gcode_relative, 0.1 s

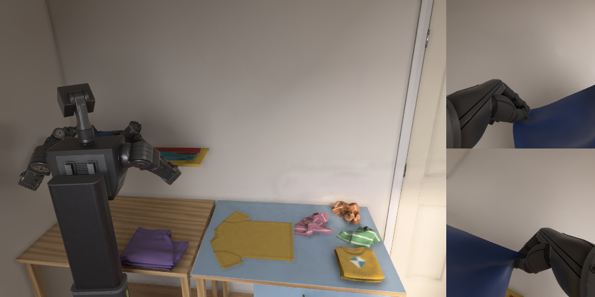R 566 -34 1353, 71 24 -66, 70 -14 70, 0, tips 9 35 105, 15 41 105, 3 40 106, -11 38 102, -24 40 92. L 613 205 1352, 39 -74 -55, -71 14 -69, 0, tips 13 -34 106, 20 -41 105, 6 -40 106, -8 -36 47, -18 -35 43. Base. Camera -1212 -596 1906, 93 2 -36, 1 -100 -5

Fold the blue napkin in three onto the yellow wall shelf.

T1 G91 G1 X-4.6 Y0.7 Z-3.2
T2 G91 G1 X-5.4 Y1.0 Z-2.9
